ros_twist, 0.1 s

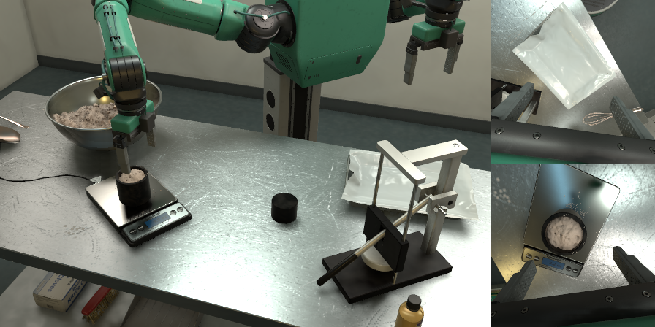R 315 -690 1056, 0 1 -100, -67 74 0, 110. L 542 -50 1222, 0 0 -100, 0 100 0, 110. Camera 1347 -920 1758, -73 36 -58, 45 89 -1

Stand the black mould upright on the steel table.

right_twist: {linear: {x: -0.024, y: -0.078, z: -0.079}, angular: {x: -0.03, y: 0.00, z: 0.24}}
right_gripper: {position: 0.110}
left_twist: {linear: {x: 0.000, y: 0.000, z: 0.000}, angular: {x: 0.00, y: 0.00, z: 0.00}}
left_gripper: {position: 0.110}
